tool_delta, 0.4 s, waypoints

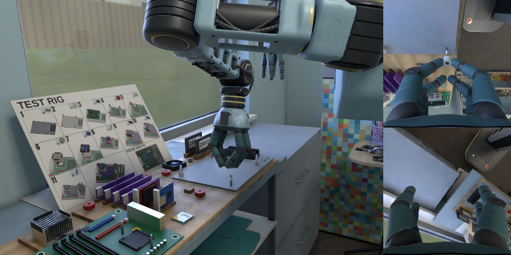R 293 76 1160, 0 100 0, -2 0 -100, 112, tips 19 -66 131, 19 66 131, -19 66 131, -19 -66 131. L 77 256 734, -13 97 -20, 83 0 -55, 11, tips 18 14 131, 19 -13 131, -19 -9 130, -19 9 130. Base. Camera 342, -1 22 98, 100 5 0

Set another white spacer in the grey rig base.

Rt500500500i500500500m500500500r500500500 L501500512500499500489t500498500i500504499m500500500r500500500 B500500500
